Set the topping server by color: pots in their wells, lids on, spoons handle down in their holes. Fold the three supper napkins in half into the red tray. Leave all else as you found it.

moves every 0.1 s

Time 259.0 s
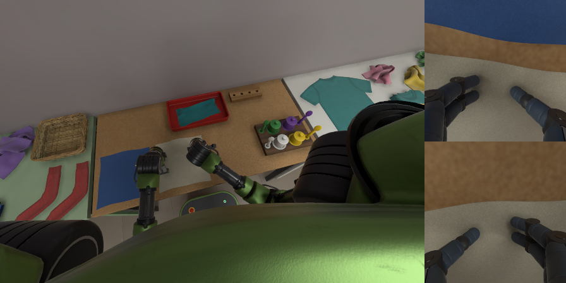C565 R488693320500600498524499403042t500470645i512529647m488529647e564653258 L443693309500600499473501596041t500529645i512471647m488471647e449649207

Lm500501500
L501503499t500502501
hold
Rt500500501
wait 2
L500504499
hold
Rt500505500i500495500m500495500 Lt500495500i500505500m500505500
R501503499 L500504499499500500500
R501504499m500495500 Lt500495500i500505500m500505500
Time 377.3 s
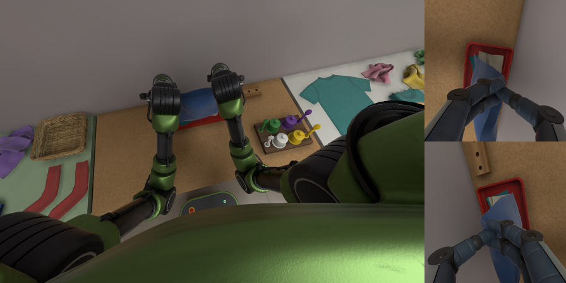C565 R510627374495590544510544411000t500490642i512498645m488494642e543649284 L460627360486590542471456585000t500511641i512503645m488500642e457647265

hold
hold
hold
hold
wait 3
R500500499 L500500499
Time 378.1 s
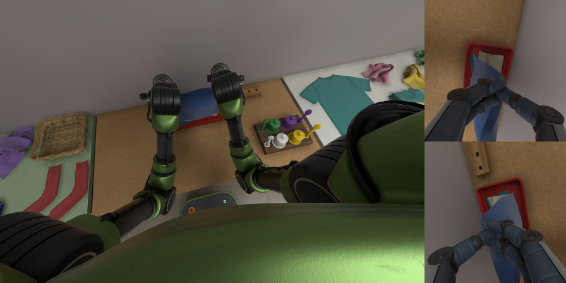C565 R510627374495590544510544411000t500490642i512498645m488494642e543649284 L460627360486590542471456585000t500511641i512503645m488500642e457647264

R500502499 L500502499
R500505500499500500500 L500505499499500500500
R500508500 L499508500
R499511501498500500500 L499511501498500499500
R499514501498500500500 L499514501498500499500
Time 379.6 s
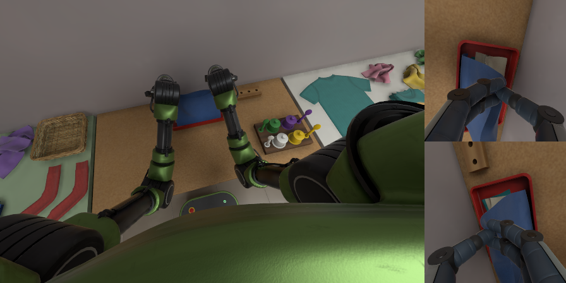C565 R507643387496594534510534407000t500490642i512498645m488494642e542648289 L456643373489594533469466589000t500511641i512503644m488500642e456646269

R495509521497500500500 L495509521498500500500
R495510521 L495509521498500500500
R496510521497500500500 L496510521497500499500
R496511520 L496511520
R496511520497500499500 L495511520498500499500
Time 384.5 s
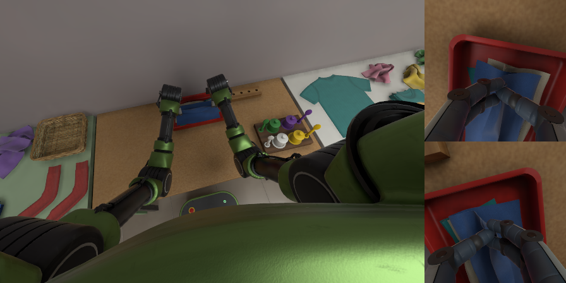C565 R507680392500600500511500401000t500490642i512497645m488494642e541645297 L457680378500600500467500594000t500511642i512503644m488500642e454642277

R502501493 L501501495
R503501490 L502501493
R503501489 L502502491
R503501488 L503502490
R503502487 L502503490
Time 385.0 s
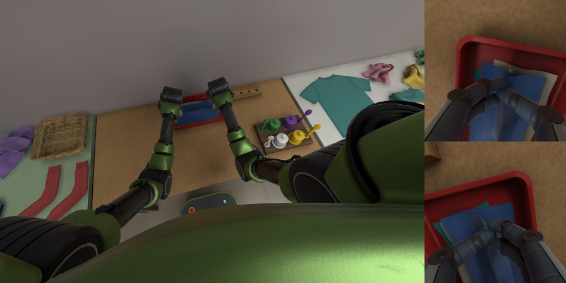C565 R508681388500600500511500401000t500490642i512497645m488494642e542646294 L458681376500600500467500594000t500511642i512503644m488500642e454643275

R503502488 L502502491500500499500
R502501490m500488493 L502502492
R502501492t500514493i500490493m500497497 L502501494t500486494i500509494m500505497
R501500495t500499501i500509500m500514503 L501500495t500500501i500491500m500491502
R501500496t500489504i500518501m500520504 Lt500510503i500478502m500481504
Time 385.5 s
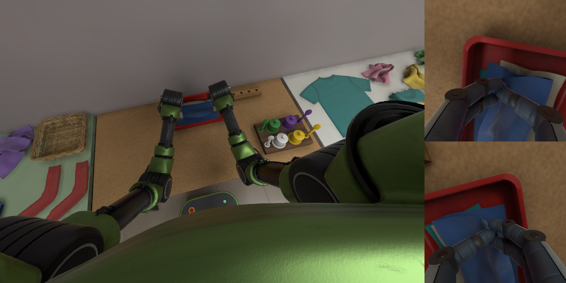C565 R509682385500600500511500401000t500491642i512502645m488500643e544648291 L458682373500600499467501594000t500510642i512499645m488496643e454644273

R501500496t500486504i500521502m500521504 L500499496t500513504i500476502m500479504
R501499496t500487503i500519501m500518503 L501499496t500512504i500480502m500485503
R501499496t500495501i500511501 L501499496t500505501i500491500m500493501
Ri500504500 L501499497t500501500i500498500
R500498497 L500498497
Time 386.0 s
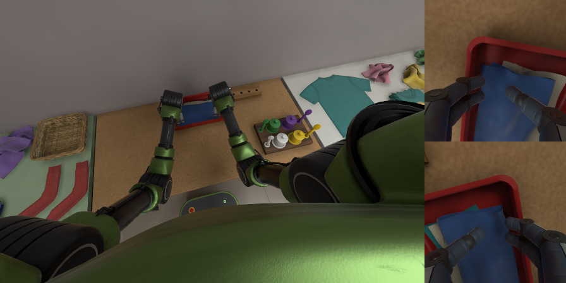C565 R510682384500600500511500401026t500478646i512521646m488520647e544648290 L459681372500600499467501594027t500522646i512478646m488479647e454645272

R500497497
R500496497 L500497498
R501495498 L500495498
R500493499 L500493498
R500491499 L500490498
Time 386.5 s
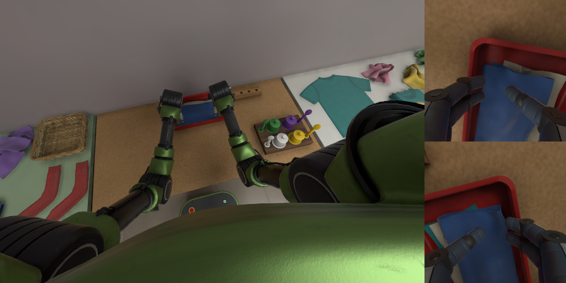C565 R510680384500600500511500401026t500478646i512521646m488521647e544648290 L459680372500600499467501594027t500522645i512479646m488479647e454645272

R500488498 L500488498
R501486497 L501485498
R501483496 L501483497
R501482496 L501482496
R501482495 L501482495
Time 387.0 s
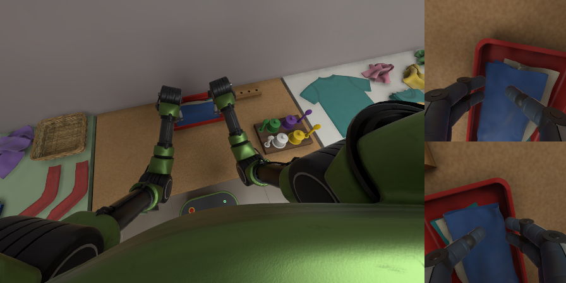C565 R510674383500600500511500401026t500478646i512521646m488521647e544648290 L459673371500600500467501594027t500522645i512479646m488479647e454644272

R501483495 L501483495
R501484495 L501484495
R500486496 L501487496
R500489496 L501489496
hold
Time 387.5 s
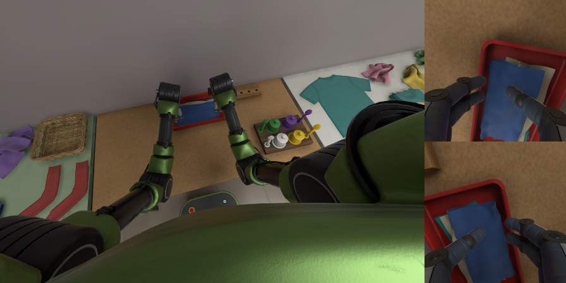C565 R510668381500600500511500401026t500478646i512521646m488521647e543648291 L459668369501600500467501594027t500522645i512479646m488479647e454644273

hold
hold
hold
R500498496t500499500i500501500m500501500 L500498497t500501500i500499500m500499500
R500497493t500496500i500504500m500504500 L499497493t500505500i500496500m500496500
R499495487t500495500i500505500m500505500 L499496487i500495500m500495500
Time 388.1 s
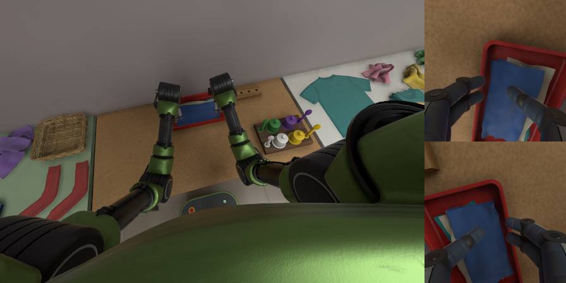C565 R510667380500600500511500401030t500476646i512523646m488523647e543648291 L459667368500600499467501594031t500525645i512477646m488477647e454644273

R499493481501499499500 L499494481
R498491473t500491500i500509500m500509500 L498491473t500508500i500491500m500491500
R498489467500498499500t500496500i500504500m500504500 L497489467500500501500t500504500i500496500m500496500
R497488464500498500500t500490500i500511500m500511500 L497489463t500511500i500489500m500489500
R497489462t500497500i500503500m500504500 L496490462t500503500i500497500m500497500
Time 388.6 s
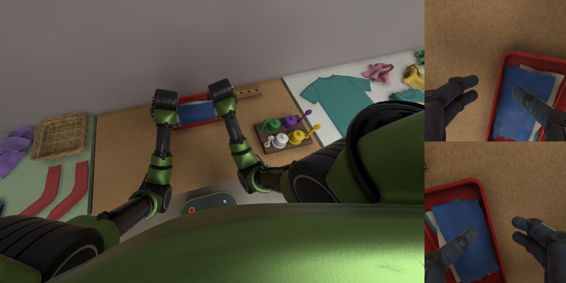C565 R510663368500600501513501401049t500466646i512533646m488533647e545650284 L459663356500600500467500594050t500534646i512467647m488467647e454648265

R497491461500498500500t500490500i500510500m500511500 L495491462500500500500t500510500i500489500m500490500
R496493461t500497500i500503500m500503500 L494493462t500503500i500496500m500497500
R496495461499498500500t500489500i500511500m500510500 L493495461t500511500i500489500m500489500
R496496460t500497500i500504500m500503500 L492496461t500503500i500497500m500496500
R497497460t500489500i500511500m500511500 L492497461t500511500i500490500m500489500
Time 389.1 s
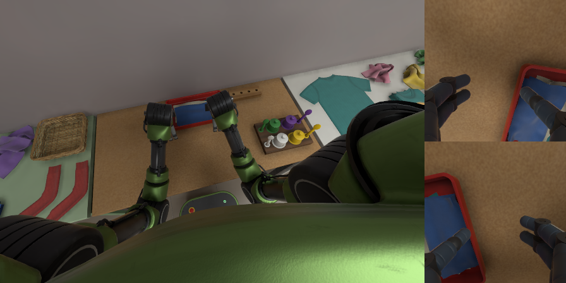C565 R508661352500600500515500401068t500457646i512542647m488542647e549652274 L456661340500600500467500594068t500543646i512458647m488458647e452651252

R497498460500499500500t500497500i500503500m500504500 L491498462t500503500i500496500m500496500
R497499461500498500500t500489500i500511500m500511500 L491499462t500511500i500489500m500489500
R497500461t500496500i500504500m500504500 L491499463t500504500i500496500m500496500
R497500466t500489500i500511500m500511500 L492500466t500511500i500489500m500489500
R497500471t500496500i500505500m500505500 L493500472t500504500i500495500m500496500
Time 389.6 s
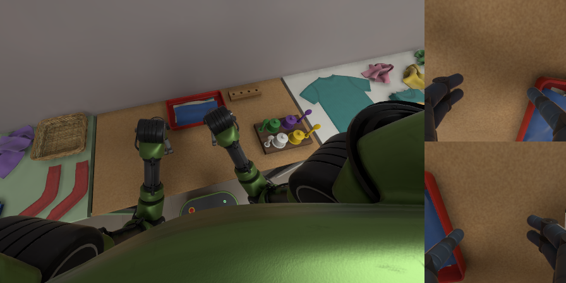C565 R507661336500600501517501401091t500445646i512553647m488553647e555653264 L452661325500600500467500594091t500555646i512446647m488446647e450653238

R498500480t500489500i500512500m500512500 L495500480t500511500i500489500m500489500
R499500486499499500500m500508499 L497499487
Rt500493499 Lm500493499
hold
Rm500501500
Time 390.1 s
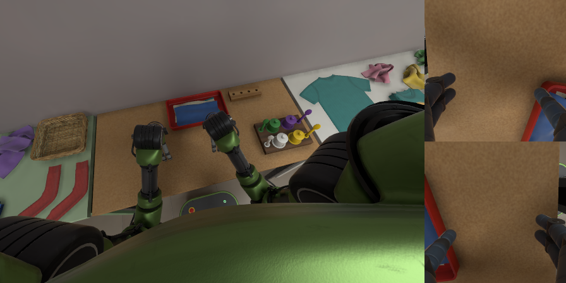C565 R506661332500600500518500402109t500436645i512563647m488562646e557653261 L451661321500600500467500594109t500563646i512438647m488437647e449653233

hold
hold
hold
L500500499
hold
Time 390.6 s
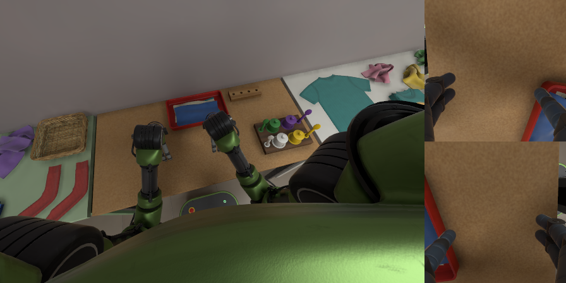C565 R507661332500600500518500402110t500436645i512563647m488563647e557653261 L451661321500600500467500594109t500564646i512438647m488437646e449653233

hold
hold
hold
hold
hold
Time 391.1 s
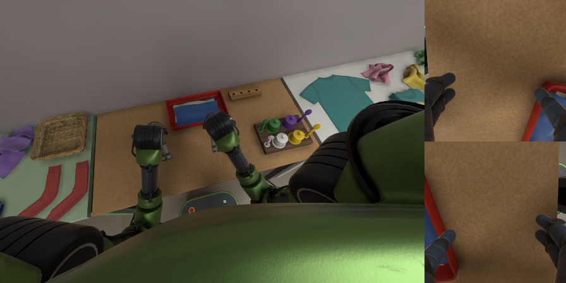C565 R507661332500600500518500402110t500436645i512563647m488563647e557653261 L451661321500600500467500594109t500564646i512438647m488437646e449653233

done
